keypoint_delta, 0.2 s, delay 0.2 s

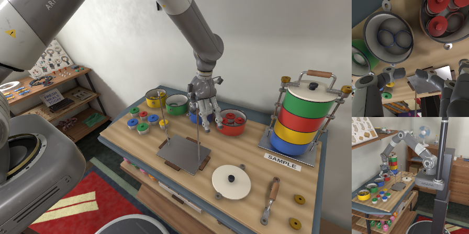R 50 462 605, -15 99 2, 43 8 -90, 21, tips 0 -23 158, 30 119 161, 0 21 160, -30 118 163. Base. Camera 582, -7 62 78, 99 11 0

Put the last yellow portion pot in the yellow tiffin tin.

R388509515509503482532500512t500500500i500505496m500500500r500507493 B500500500
